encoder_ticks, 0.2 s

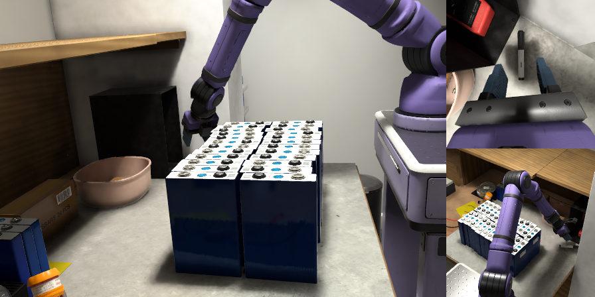R joints -26 52 -24 103 129 -16 113, 903 -70 120, 37 -44 -82, -77 -63 -1, 52. Camera 546 1167 453, 21 -94 -28, -98 -20 -7
1757,2641,1774,3225,3511,1868,3329,52

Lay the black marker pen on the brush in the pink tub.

1742,2702,1753,3183,3532,1844,3382,52
